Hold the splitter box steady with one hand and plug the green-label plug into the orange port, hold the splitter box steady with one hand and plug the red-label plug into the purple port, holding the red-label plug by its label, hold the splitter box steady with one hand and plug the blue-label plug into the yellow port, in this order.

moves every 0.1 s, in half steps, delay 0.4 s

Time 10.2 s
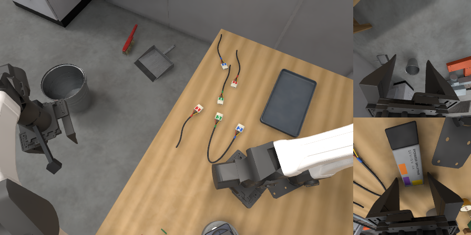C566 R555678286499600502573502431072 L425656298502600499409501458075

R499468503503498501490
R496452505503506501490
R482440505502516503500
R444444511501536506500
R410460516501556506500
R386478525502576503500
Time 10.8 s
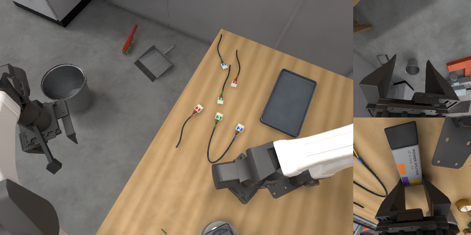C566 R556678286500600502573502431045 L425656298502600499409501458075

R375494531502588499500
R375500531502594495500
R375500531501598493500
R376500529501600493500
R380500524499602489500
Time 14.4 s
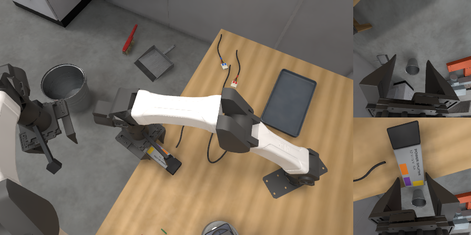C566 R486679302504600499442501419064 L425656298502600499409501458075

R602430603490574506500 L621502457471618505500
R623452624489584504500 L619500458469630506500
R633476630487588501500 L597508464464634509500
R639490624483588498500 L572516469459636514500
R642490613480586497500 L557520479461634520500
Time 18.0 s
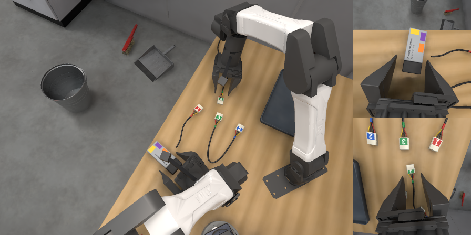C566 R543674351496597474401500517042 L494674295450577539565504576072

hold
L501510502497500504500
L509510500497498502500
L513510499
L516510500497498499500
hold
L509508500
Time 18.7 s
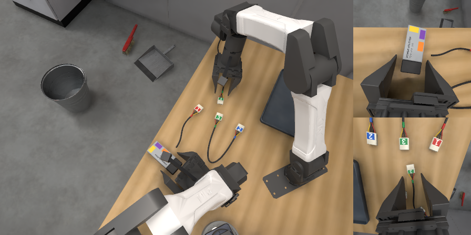C566 R543674351496596474401500517042 L495676295451577540566503575072

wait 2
L505508497498498501460
L504506500498498501460
L504504500498498501460
L504502500
L507486501499498498460
L510468501502498495460
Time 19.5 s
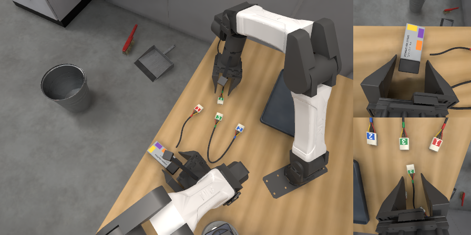C566 R543674351496596474401500517042 L496677296450577540566503575072

L509450500503496494490
L507438496504492495490
L511450496503486496490
L514472497502482499500
L513504495
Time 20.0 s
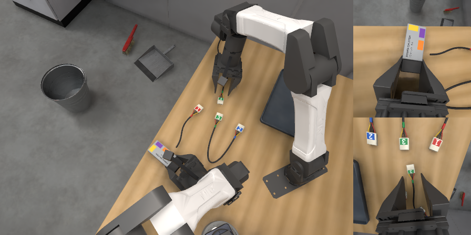C566 R543674351496596474401500517042 L496676296450577539565504575045

L506542490498488501500
L495578480488492502500
L493594472480494497500
L498586471477494488500
L506572469476494477500
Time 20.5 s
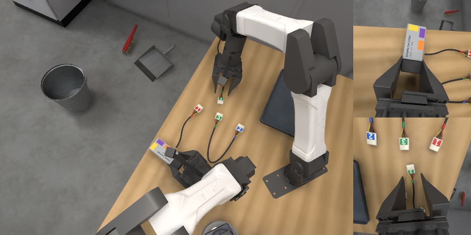C566 R543674351496596474401500517042 L498670297450578538562501579045

L510578465473494472500
L511582462470494471500
L511584462
hold
hold
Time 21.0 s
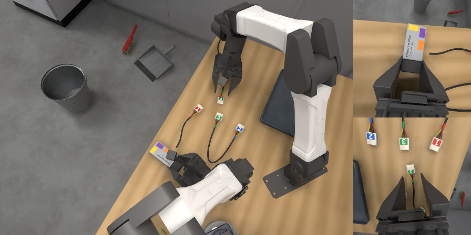C566 R543674351496596474401500517042 L497677295447578534559504581045

R493508499502506503496 L514582464
R492504502508510507500
R494508501509512508500
R495514498508512507500
R495524498505510504500
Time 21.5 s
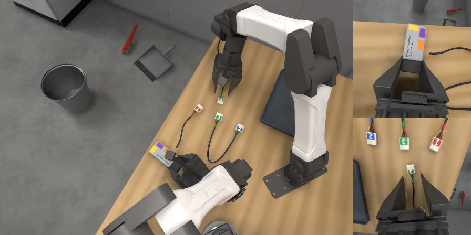C566 R543674351496596474401500517042 L497677295449578535561504579045

R496538497499508503500
R499540498
R499536498496504500500
R499530498
R499524498
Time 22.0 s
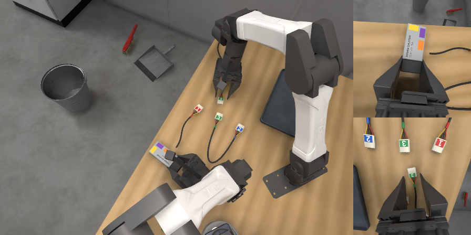C566 R543677349495596474402501520038 L497677295449578535561504579045

hold
hold
R497490504502504503500
R495470507505504504500
R496478509502504503500
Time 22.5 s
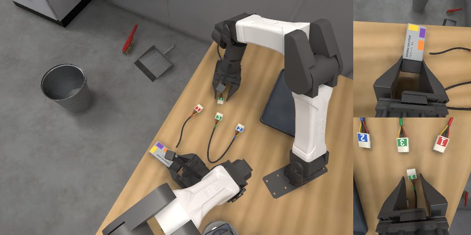C566 R543680349495597474402500521038 L497677295449578535561504579045

R496494509498504501500
R498508505
R499518503496504500500
R502524499
R501526497
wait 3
R500518496496504500462
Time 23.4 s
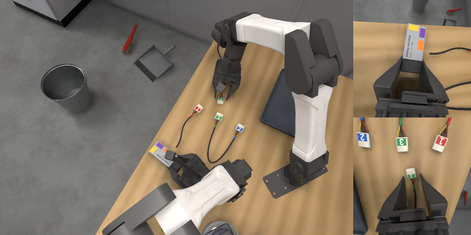C566 R543680349495597475402500521038 L497677295449579535561504579045

R499516494
R497516495496502500500
R497510495
R493486499499504503500
R491460505505504504500
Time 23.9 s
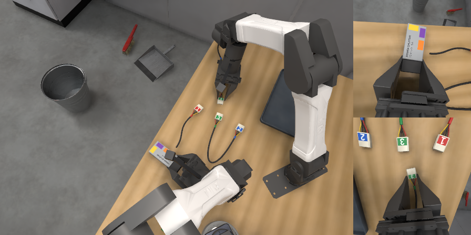C566 R543680349495597474402500521020 L497677295449579535561504579045

R483440503510508501500
R472422495514510501500
R449412471522520502500
R422412443527526503500
R391424408522536506500
R371448377511546508500
R357486369492556507500
R354518371477562504500
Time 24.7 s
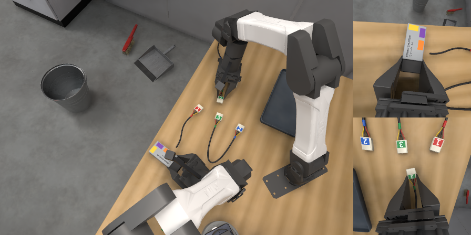C566 R541676348494597477403500524020 L497677295449579535561504579045

R359534380465558508500
R372538391463550512500
R400546412465536511500
R433552434472524507500
R461544460
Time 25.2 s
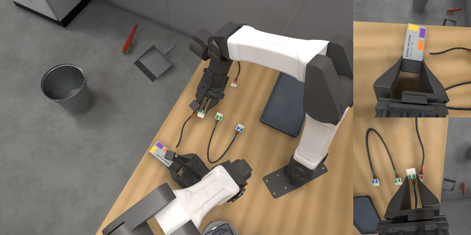C566 R522667328489598484408496538020 L497677295449579535561504579045

R481534479488508502500
hold
hold
R497514495495502498500
hold
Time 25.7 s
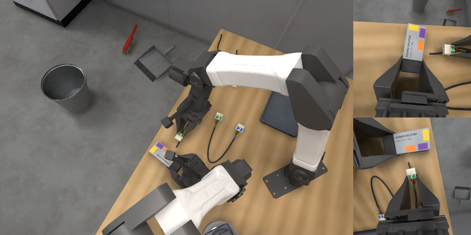C566 R506673312482594471416500554020 L497677295449579535561504579045

hold
R499514494
R496512493495502498500
R488510491497502504500
R478508485498502508500
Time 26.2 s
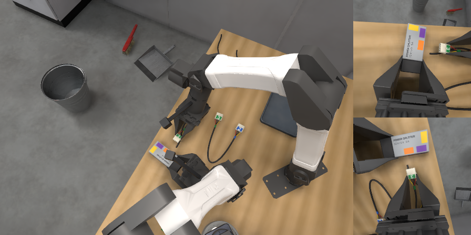C566 R505674312480594471417499555020 L497677295449579535561504579045

R475522475497502511500
R475536464
R479540459494500506500
R484536463
R485526474
R490520483494502501500
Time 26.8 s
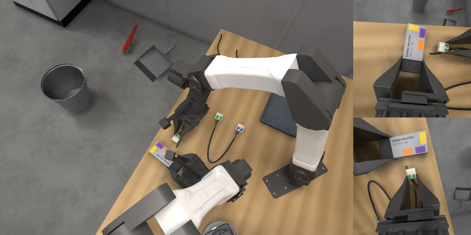C566 R504674312479593471417498556020 L497677295449579535561504579045

hold
R496516489495500498500
hold
hold
R484508493497500502500
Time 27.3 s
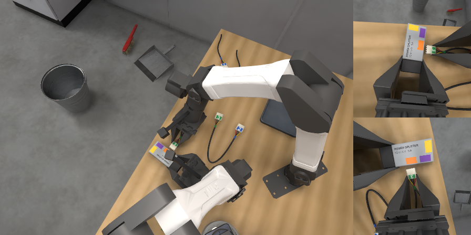C566 R502678307476593470417496555020 L497677295449579535561504579045

R472500495498500505500
R465498490497500506500 L518582467
R462496485496498509500 L522580469473490472500
R463498484 L523580471474490471500
R470500487 L522578474
R472502491
R471506493
R470508496
R469510499499500507500
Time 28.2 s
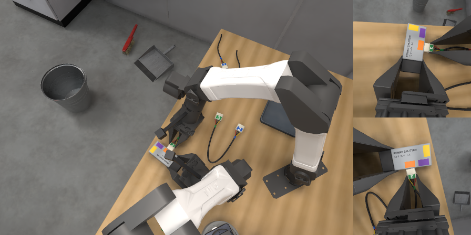C566 R500678306475592470417495555020 L497677295449579535561504579045

R470508501498500505500 L525578475
R473506501
R469492506506504506500
R465480508511506508500 L526578476
R473482501514508504500 L527578478476492470500
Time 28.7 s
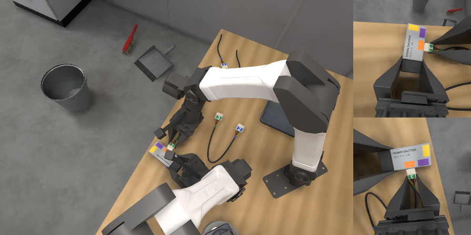C566 R500678306476592470417496555020 L497677295449579535561504579045

R483488491515508498500 L529578479
R486484480512506500500 L532578484480492468500
R485482469507504501500 L538576490481494467500
R485480460499502503500 L543574494485494465500
R486476455 L545572498487496464500
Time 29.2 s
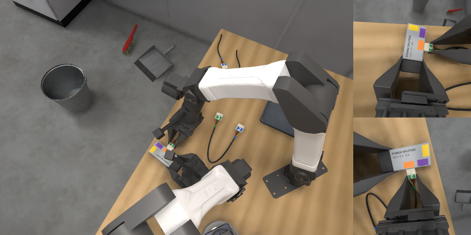C566 R499678306477593471418497557020 L497677295449579535561504579045

R486476455494498506500
R486476455 L546572500
R486476455492494509500
hold
hold
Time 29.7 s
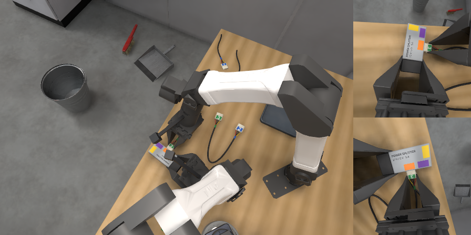C566 R499678305480595477419497559020 L497677295449579535561504579045

R454458427477484524500 L579590510487500448500
R424440398462476538500 L612604524488506433500
R406414362448468550500 L641598547498512423500
R396388327433460561500 L669586572511518413500
R391364295419452568500 L696566599523524407500
R387344267410442576500 L717548624535528400500
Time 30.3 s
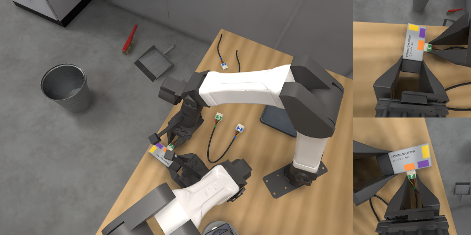C566 R499677305480596479420496560020 L497677295449579534560504580045

R390340256408436577500 L726540632542530399500
R395336252407434575500 L732534638543532398500
R404324260405438579500 L733532640
R410314266402446583500 L733534640
R416322278405452579500 L725542630538532400500
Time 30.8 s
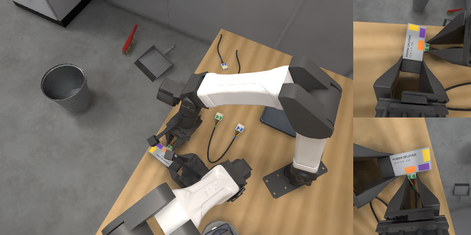C566 R497677302479595478419495558020 L497678295450580534560504580045

R500500500500500500500 L500500500500500500500
hold
hold
hold
hold
L508556470481492487500
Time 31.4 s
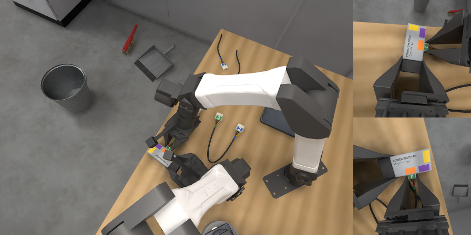C566 R496677302478595477418495557020 L497678295450580534559503580045

R491492489 L512596452469488481500
R495496496498498501500 L507604443464486481500
R502500503502500499500 L500604436462486485500
R505502509503502498500 L497602433460484486500
R507504512504502495500 L493602430
R505502509 L494602432
R501500502502500499500 L499600436462486485500
R494496494498498501500 L504600442465488483500
R490492487497498504500 L511598450468488479500
R489492485496496505500 L512598452
R489492485 L512598452468490479500
hold
hold
R490492487496498505510
R490492487496498505508
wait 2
R490492490
R485478494499498507500
R482462496500496509500
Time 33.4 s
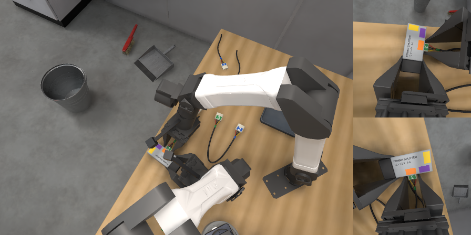C566 R497677303480596479418496558028 L496677295448578534560505580045

R487450498499496510500
R493440499498494508500
R507426508498490508500
R522414522499484507514
R546412552504478507500
R573424589507476505500
R603456618506474499500
R626486631505474493500
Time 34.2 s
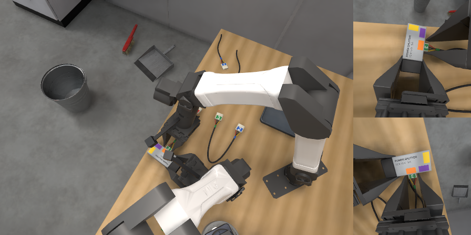C566 R497675303481596478418497557028 L496677295448578534560505580045

R641498632502472492500
R648504628502470492500
R651508626501470493500
R655512624498470492500
R654510622498470492500
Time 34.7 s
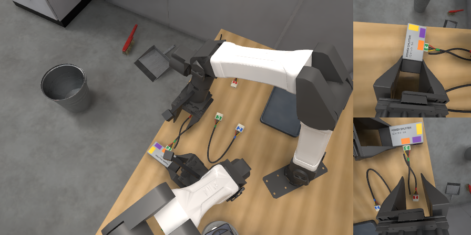C566 R509666322481596480414493551042 L496677295448578534560505580045

R653506620498470492500
R647508614
R638512606494474494500
R612524584492480493500
R582536560486484492500
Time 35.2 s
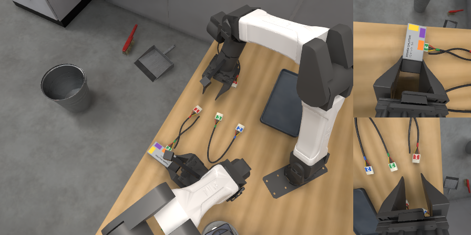C566 R534667347484597480410495544042 L496677295448578534560505580045

R551542529484488493500
R529538507483492494500
R514528497
hold
hold
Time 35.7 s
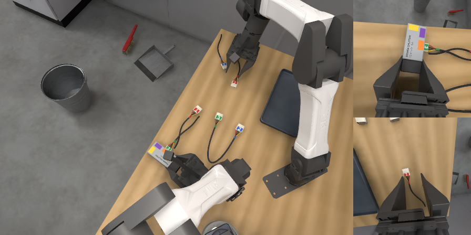C566 R552668366487597481408495538042 L496677295448578534560505580045

hold
hold
hold
R507506505503500498496
R511506508511504499500
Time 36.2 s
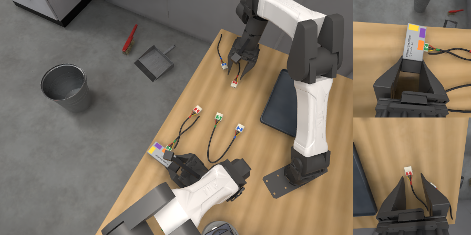C566 R555673367489596475407499536042 L496677295448578534560505580045

R516514507513504499500
R518526504511506499500
R514538501505504497500
R511548503503504496500
R506546503501504497500
R504542500498502497500
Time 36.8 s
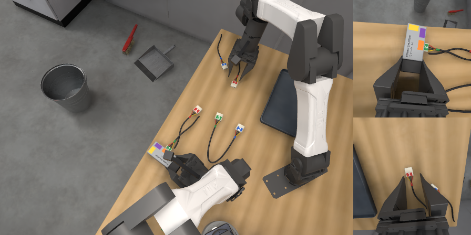C566 R556675366490596474407500536038 L496677295448578534560505580045

R506534499
hold
hold
hold
R504494503502500499500
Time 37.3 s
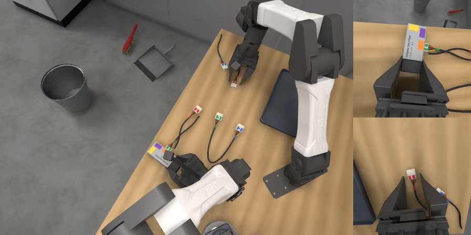C566 R557680366490596475407500537038 L496677295448578534560505580045

R502470508506498499500
R504482507503498498500
R506500503499496498500
R508514502498496497500
R508526498496496497500
R508530498
R508530498
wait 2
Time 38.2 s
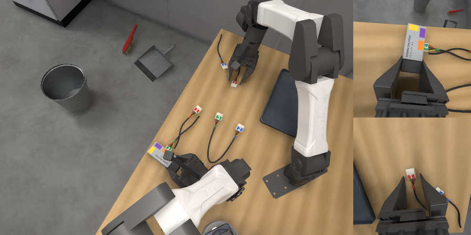C566 R557680366490596475407500537038 L496677295448578534560505580045

hold
R506522494496496497462
R505520493495496498500
R504518491
R504512491
R504484495500498500500
R499454498505500502500
R484436488504506503500
R463420475505510504500
R430404466514518508500
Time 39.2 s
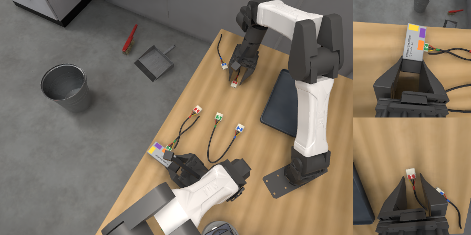C566 R557680366490596475407500536038 L496677295448578534560505580045

R396398451524524510500
R370406424527528508500
R357424406526530506500
R352452395522530506500
R351476391515532506500
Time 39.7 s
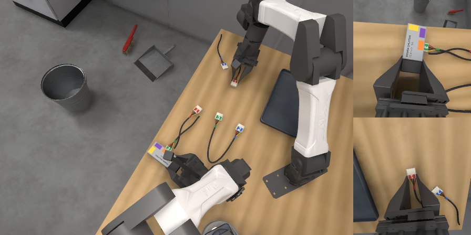C566 R555675365490597476408500538020 L496677295448578534560505580045

R351494386505534509500
R345506383497534511500
R339524382486536512500
R334538380477534515500
R340544383469532518500
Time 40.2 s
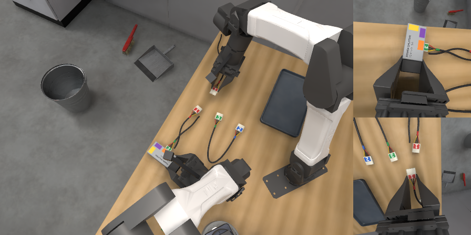C566 R532662346485598489411492544020 L496677295448578534560505580045

R356554391462526519500
R392566414466520512500
R431564438472514507500
R462550464
R481536483488506502500
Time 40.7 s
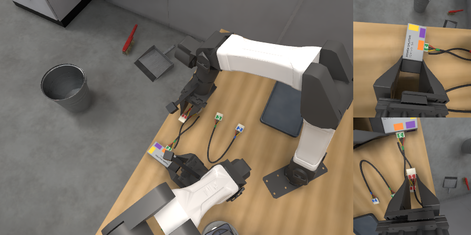C566 R509665325481597487416491553020 L496677295448578534560505580045

hold
R497520495
R500518496495502498500
R502518495
hold
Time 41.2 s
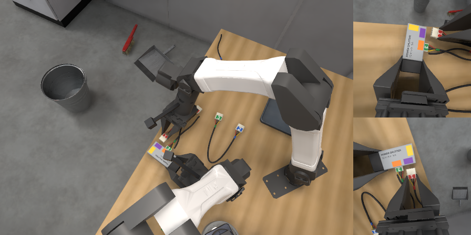C566 R494674312474593474420495560020 L496677295448578534560505580045

hold
R503524498494504497500
R503532501493506495500
R502538495
R499542487492504493500
R498538485
hold
R499524489
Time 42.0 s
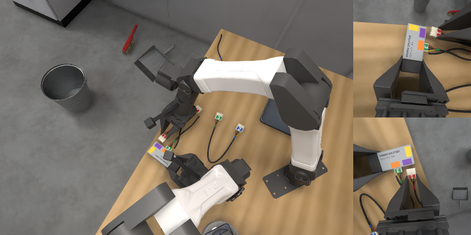C566 R493674312473593474421494561020 L496677295448578534560505580045

R499520489
hold
hold
R498518485
R496518481492500498500 L515598453468490479500
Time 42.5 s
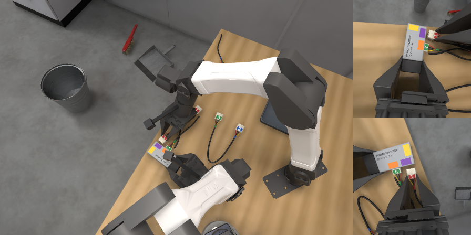C566 R493678312475593473422497562020 L496677295448578534560505580045

R495516475 L517598456469490478500
R492516470490498499500 L519596457471492477500
R492514470 L520596459
R491514473491498500500 L521596460
R494512478 L521596460
R496508477494500501500
R501502477495498503500
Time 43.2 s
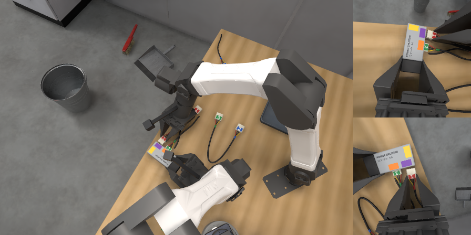C566 R493678311475593472422497562020 L496677295448578534560505580045

R504498475
R509494472497498502500
R513494470496496500500 L522596462
R514490472500492496500
R512488477503490494500 L522596462473492476500
R511500475506488485500 L523596464
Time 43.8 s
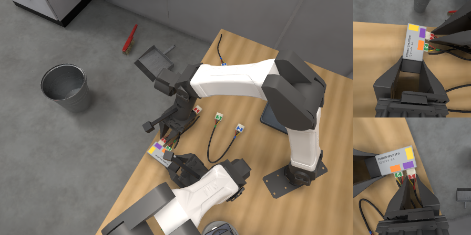C566 R493678310475592472422497562020 L496677295448578534560504580045

R509512472506484483500 L526596465473494476500
R498508469 L532594471475496475500
R489502465503484489500 L536592475478498473500
R482498460497484495500 L539592480480498472500
R475494456496484500500 L544590484482500471500
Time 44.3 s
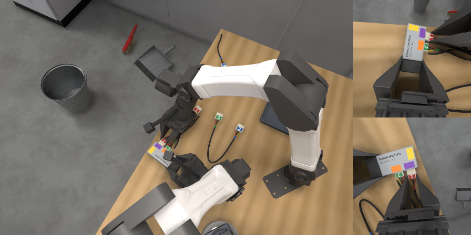C566 R493678309475593472421497562020 L496677295448578534560504580045

R474494457
hold
hold
R456476422476482518500 L583578522498510460500
R438458386461476529500 L624562557513518446500
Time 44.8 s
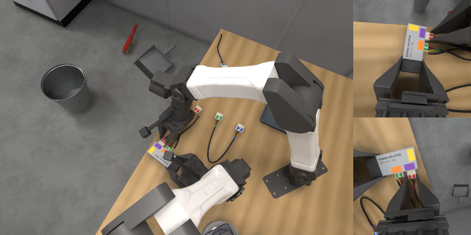C566 R492677309481596478419497559020 L496677295449578535560504580045

R421440347448468538500 L659538587532528438500
R410420312436462545500 L693510618549534431500
R405400278421454551500 L720476647567542423500
R400382249411448557500 L746446671582546417500
R397374236408440561500 L755432680588548416500
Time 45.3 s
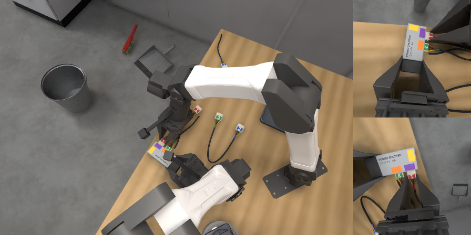C566 R492677309482596479418498558020 L497677294449579534560504580045

R400366233407438564500 L761422686593550416500
R404350240404442570500 L762420688594550415500
R408334247401450577500 L758422685593550416500
R500500500500500500500 L500500500500500500500
hold
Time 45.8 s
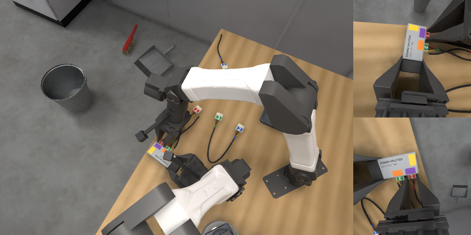C566 R490676305482595477417498555020 L497678294450579535560502580045

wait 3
R491494489 L512552473484494488500
R493494492497500504500 L514590455471490482500
R498496501501500502500 L509598447467488482500
R503500510503502498500 L501600440465486483500
R506502515505504497500 L498600435463486484500
R508504518 L495600434462484485500
R507504512 L498600435
R503502505503502498500 L502600439465486483500
R495498496501500502500 L508598445467488482500
R491494489497498504500 L516598452470490480500
R490494487 L517596453
R491492489 L516596454470492480500
hold
L516596454
hold
hold
R492494493497500504510
R493492495497500504508
R492478498498500505500
R491462500500498509500
R497452502499498507500
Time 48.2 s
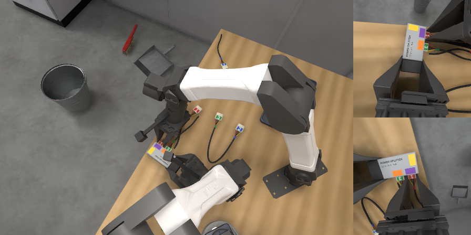C566 R491677307484596478417499556020 L496677294448578535560504580045

R505442504501496506500 L516590459473492481517
R518428515505490504500 L513560474482494485500
R533422530507482501514 L508520493496498493500
R557438557509470495500 L512508505501500493500
R582464589509458488500 L511500508504500495500
R608484618513448483500 L512500505504498500500
